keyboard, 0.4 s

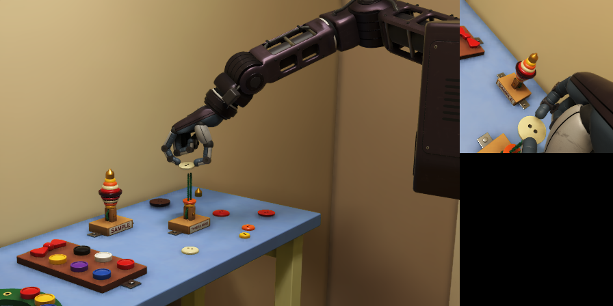R -73 305 1247, -5 98 -18, -97 0 23, 14, tips 14 20 91, 15 57 92, 5 37 54, -8 36 48, -18 35 44. Camera 424, 0 22 98, 100 -2 0

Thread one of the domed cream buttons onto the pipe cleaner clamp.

> d2 f3 w4 e1 x3 thumb 0 -1 0 middle 0 0 1 ring 0 -1 2 little 0 -1 2
